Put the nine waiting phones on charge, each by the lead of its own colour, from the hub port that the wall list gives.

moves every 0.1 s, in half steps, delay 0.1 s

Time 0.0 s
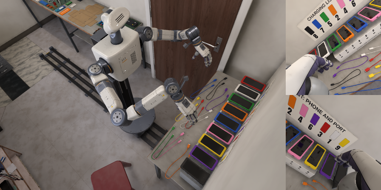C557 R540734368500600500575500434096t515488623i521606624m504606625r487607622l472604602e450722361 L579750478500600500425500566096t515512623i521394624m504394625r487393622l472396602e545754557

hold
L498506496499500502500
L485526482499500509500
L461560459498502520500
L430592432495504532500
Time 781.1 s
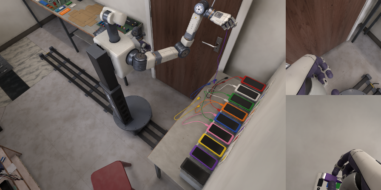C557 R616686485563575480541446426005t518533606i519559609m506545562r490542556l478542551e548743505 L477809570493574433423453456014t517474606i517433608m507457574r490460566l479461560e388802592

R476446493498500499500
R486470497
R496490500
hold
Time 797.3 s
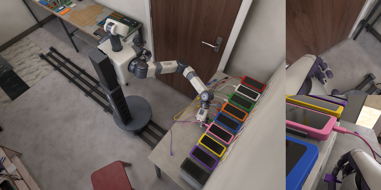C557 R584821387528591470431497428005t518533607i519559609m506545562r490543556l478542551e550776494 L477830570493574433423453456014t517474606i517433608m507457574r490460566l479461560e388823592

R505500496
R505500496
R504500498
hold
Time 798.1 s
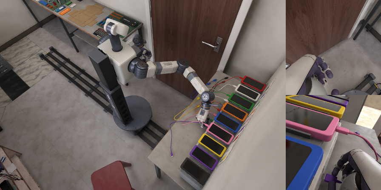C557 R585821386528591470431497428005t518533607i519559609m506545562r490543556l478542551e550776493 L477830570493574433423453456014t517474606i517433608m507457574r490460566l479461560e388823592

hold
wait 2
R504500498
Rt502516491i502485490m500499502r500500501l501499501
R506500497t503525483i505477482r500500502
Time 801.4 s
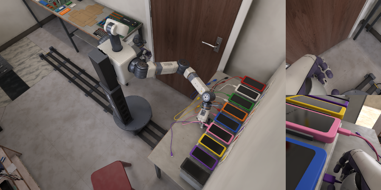C557 R586821386528591470430498428015t517526607i518568608m506543572r490541562l478540556e550776492 L477830570493574433423453456014t517474606i517433608m507457574r490460566l479461560e388823592

R485494514r500500502e496488523
R494498506m500500501r500500502e500492507
Rr500500502l500500501
Rr500500502
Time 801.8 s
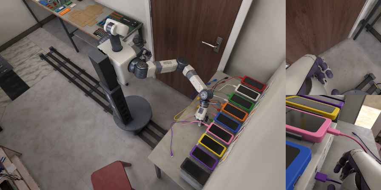C557 R583819389528591470430498428015t517526607i517568607m506544574r490541564l478540558e549774496 L477830570493574433423453456014t517474606i517433608m507457574r490460566l479461560e388823592

Rr500499501
Rr500499501l501499501
R502494504498500496500
R508482509493498492500
R522480522493498492500
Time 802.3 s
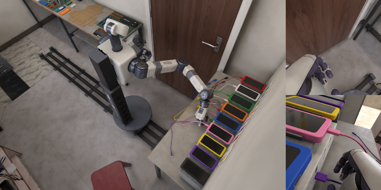C557 R583818389529590469430498428014t517526607i517568607m506544574r490540566l479539560e549775498 L477830570493574433423453456014t517474606i517433608m507457574r490460566l479461560e388823592

R540490539496500495500
R550508542499500497500
R547522527
R534530508
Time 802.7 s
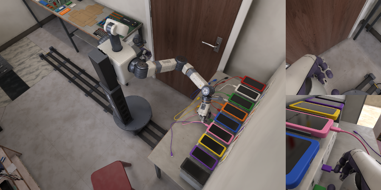C557 R590817395533588466431498428014t517526607i517568607m506544574r490540566l479539560e547776500 L477830570493574433423453456014t517474606i517433608m507457574r490460566l479461560e388823592

R521528496500500500500e503508486
R508518493
R505508496
hold
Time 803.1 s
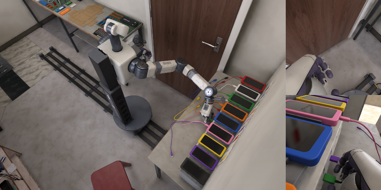C557 R595822396533588466431498428014t517526607i517568607m506544574r490540566l479539560e548778498 L477830570493574433423453456014t517474606i517433608m507457574r490460566l479461560e388823592

hold
Rt500499500r499500500
hold
R503502499
R505504499
Rr500501500
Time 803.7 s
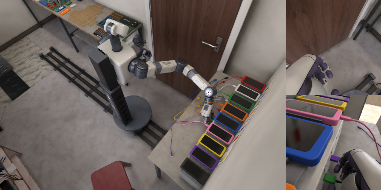C557 R595822396533588467431499428014t517527606i517568607m506544574r490540566l479539560e548778498 L477830570493574433423453456014t517474606i517433608m507457574r490460566l479461560e388823592

Rt501498500
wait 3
Rt501503501i500496501
hold
Ri500495500
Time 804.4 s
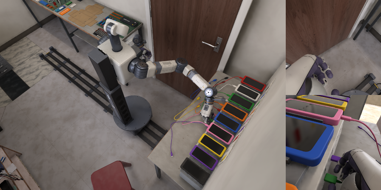C557 R596822395533588467431499428011t517529606i517566608m506544574r490541566l479539560e548778497 L477830570493574433423453456014t517474606i517433608m507457574r490460566l479461560e388823592

Rt500502500i501494500
Rt500502500r500499500
Rt500498500i501495500
Rt500500499i500498499
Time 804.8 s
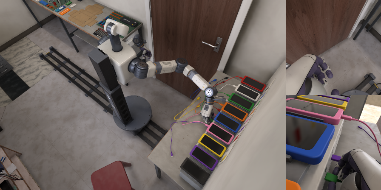C557 R596822395533588467431499428006t518531607i518560609m506544574r490540566l479539560e548778497 L477830570493574433423453456014t517474606i517433608m507457574r490460566l479461560e388823592

R500500500t500504498i500495497m500500498r500500498l500500498
Rt500508497i501492496m500500497r500500497
Rt501508497i502492496m500500497l501500497
Ri502491496m500500497r500500497l501501497
Rt501508497m500500497r500500497
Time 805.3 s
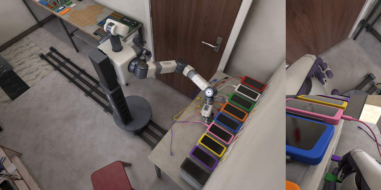C557 R596822395533588466431498428004t518532606i518559608m506544572r490540564l479539558e548778497 L477830570493574433423453456014t517474606i517433608m507457574r490460566l479461560e388823592

Rm500500497r500500497l501500498
Rm500500497r500500497l500500498
hold
Ri501490495m500500497r500501497l500500498
hold
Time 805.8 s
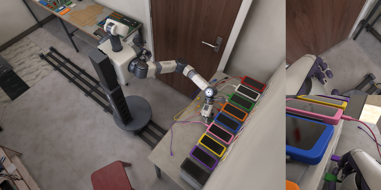C557 R596822395533588466431498428004t518533607i519559609m506544567r490540560l479540554e548778497 L477830570493574433423453456014t517474606i517433608m507457574r490460566l479461560e388823592

Rm500500497r500501498l500501498
hold
R501500498t502516491i504483490m500501499r500502499
R504500498t503525483i506475481m500501501r500501500l500501500
R506500497t504530478i507471476m500501500r500501500
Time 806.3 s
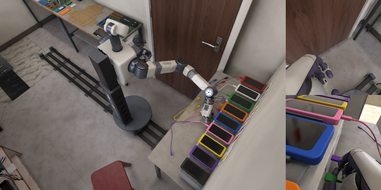C557 R596822395533588466431498428004t518533607i518559609m506544564r490541557l478541552e548778497 L477830570493574433423453456014t517474606i517433608m507457574r490460566l479461560e388823592

R507500495t505531477i508471475r500501499
R511500493m500500499l500501499
R512500491i508470474
R512498491t506528479m500500499
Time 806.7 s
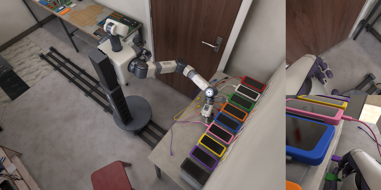C557 R596822395533588467430498428003t516535606i518560609m506545564r490543556l478542552e548778496 L477830570493574433423453456014t517474606i517433608m507457574r490460566l479461560e388823592

hold
hold
R511500493
hold
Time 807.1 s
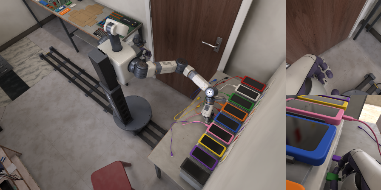C557 R596822395533588467430499428002t515536605i518561609m506545563r490543556l478542551e548778496 L477830570493574433423453456014t517474606i517433608m507457574r490460566l479461560e388823592

R513500494
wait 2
R513500494498500499500
R515500495498502499500
R515500495500502500500
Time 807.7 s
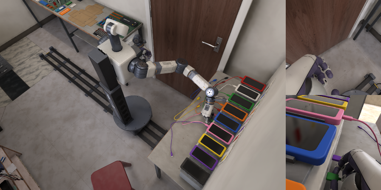C557 R597822395533588466430499429002t515537605i518562609m506545563r490543556l478542551e548778496 L477830570493574433423454456014t517474606i517433608m507457574r490460566l479461560e388823592

R515500495500502500500
hold
hold
R503500495t507526481i508469476
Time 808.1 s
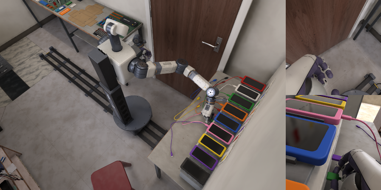C557 R597822395532588465428499431001t515537605i518562609m506545563r490543556l478542551e549778495 L477830570493574433423454456014t517474606i517433608m507457574r490460566l479461560e388823592

R495500497500500500500t506519489i506474482m500499502r500499502l500499501
R495500497t503504498i502491494m500499506r500496504l501498505
Rt502491502i500504498m500497509r500498508l501498505
Rt502489502i499507499m500499508r500499508
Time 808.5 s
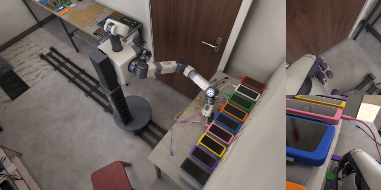C557 R596822395532588466428499431002t515536606i518561609m506544565r490541558l478541552e548778496 L478830570493574433423453456014t517474606i517433608m507457574r490460566l479461560e388823592

R498500499t502489502i499508500m500500506r500500506
R494498506t500495500i499504501r499500504l500500502
R490496513i500501500r499500503
R482492520t499499499i500499500
